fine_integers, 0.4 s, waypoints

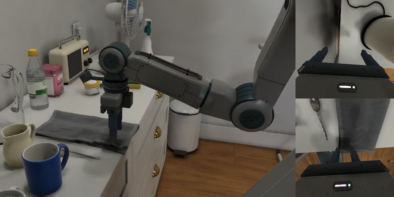R 507 -313 859, 1 0 -100, 1 -100 0, 32. L 685 464 958, 0 0 -100, 0 -100 0, 110. Camera 274 368 1266, 19 -90 -40, -98 -22 3
50729,-31262,85903,-31389,-209,-232,3238,68497,46434,95779,-31412,2,36,11000

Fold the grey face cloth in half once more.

48829,-30312,87542,-30409,-8457,-1110,4438,68464,46441,95800,-31408,1,16,11000
